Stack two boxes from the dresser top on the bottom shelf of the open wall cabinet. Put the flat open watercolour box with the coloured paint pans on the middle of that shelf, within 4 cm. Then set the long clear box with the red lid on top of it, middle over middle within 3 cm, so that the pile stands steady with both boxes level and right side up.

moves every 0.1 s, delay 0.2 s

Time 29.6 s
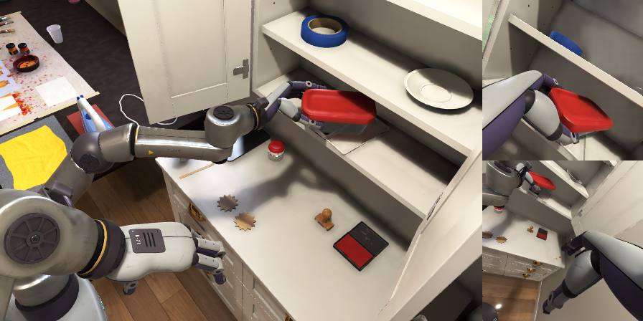C549 R474630307500600500594500535105t516488636i528615637m505616638r482616634 L546643419595530493488518402081t516500637i528394639m506412638r484406634

hold
hold
L508501509
L517503518499500499500
L519510520
L515511516499499499500
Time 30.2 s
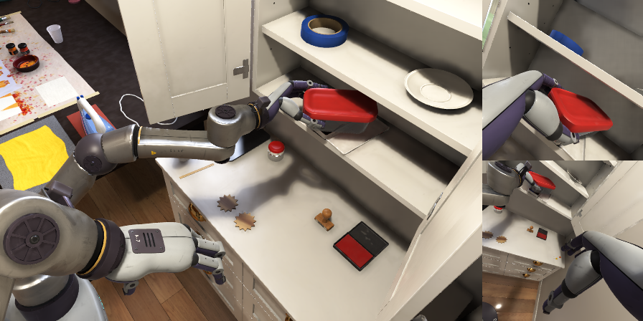C549 R474630307500600500594500535105t516488636i528615637m506616638r482616634 L548643420595529493488517402081t516500637i528393639m505412638r484406634

L509511511
L504509503
L500504501
L500502500
hold
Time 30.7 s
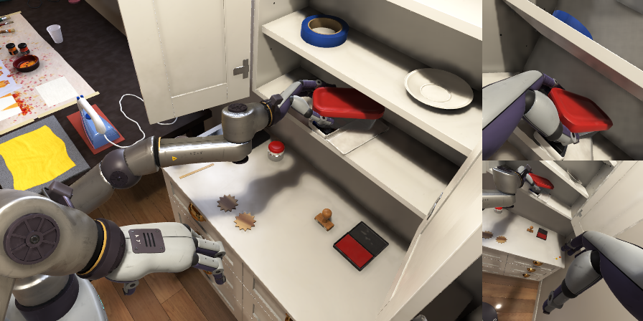C549 R474630307500600500594500535105t516488636i528615637m505616638r482616634 L554648427596528493488516402081t516500637i528393639m505412638r484406634

hold
Lt502475500i500510502m500508499
Lt501492501i500503501m500503500
Lt500501500i500500501m500499500r500499500
Lt500501500i500500501r500498500
Lt500501500i500501500m500498500r500497500
